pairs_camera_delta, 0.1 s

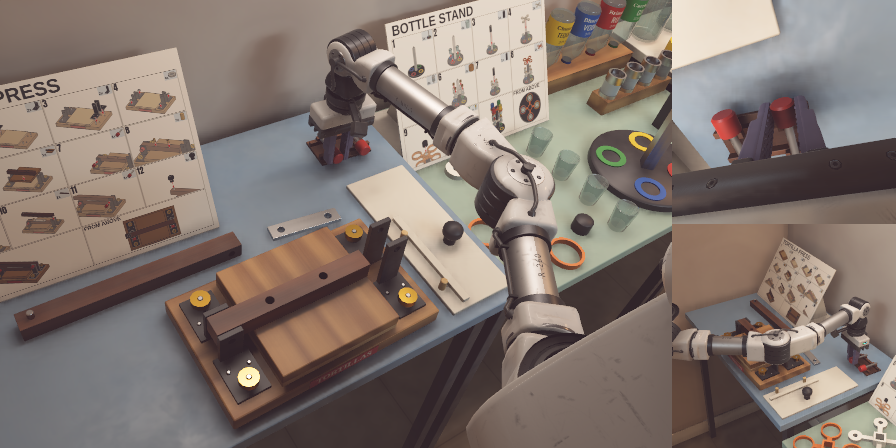R 1 -132 1247, -11 66 74, -87 30 -40, 23. Base. Camera 1666, 12 -66 -74

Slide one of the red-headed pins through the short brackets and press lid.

position x=+0 y=-2 z=-4 grip=-23
